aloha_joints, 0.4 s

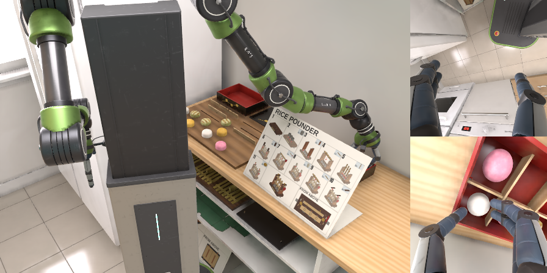R joints 87 28 46 -33 -46 -124, 72 -807 51, 0 0 -100, 57 82 0, 41, tips 0 -29 146, 12 28 147, -12 29 147. L joints 3 -49 131 0 -108 0, 145 223 124, 25 1 -97, -97 -5 -25, 126, tips 0 75 145, 12 -74 147, -12 -74 147. Torso joints 837. Base. Camera -1011 -32 987, 82 -12 -56, -16 -99 -2
[0.061, -0.847, 2.279, -0.003, -1.879, -0.009, 1.00, 0.000, 0.075, 0.145, 0.012, -0.074, 0.147, -0.012, -0.074, 0.147, 1.511, 0.489, 0.804, -0.583, -0.802, -2.172, 0.32, 0.000, -0.029, 0.146, 0.012, 0.028, 0.147, -0.012, 0.029, 0.147, 0.837, 0.000, 0.000, 0.000]

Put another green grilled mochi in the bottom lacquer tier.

[0.063, -0.847, 2.279, -0.004, -1.879, -0.011, 1.00, 0.000, 0.075, 0.145, 0.012, -0.074, 0.147, -0.012, -0.074, 0.147, 1.509, 0.456, 0.928, -0.540, -0.880, -2.236, 0.41, 0.000, -0.036, 0.146, 0.012, 0.035, 0.147, -0.012, 0.036, 0.147, 0.837, 0.000, 0.000, 0.000]
